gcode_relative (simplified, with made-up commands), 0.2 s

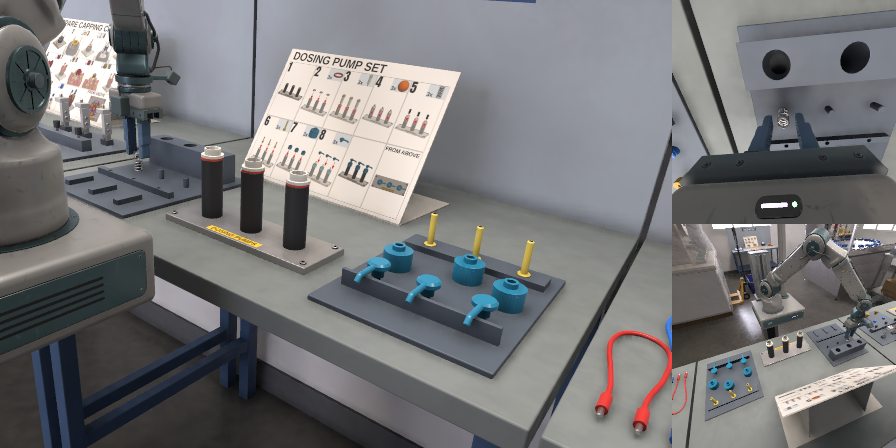R 494 341 43, 0 0 -100, -1 -100 0, 32. Base. Camera -199 -610 339, 78 51 -36, 57 -82 8

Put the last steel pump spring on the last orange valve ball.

G91 G1 X0.0 Y0.0 Z0.0 A0.0 B0.0 C0.0 S14.0
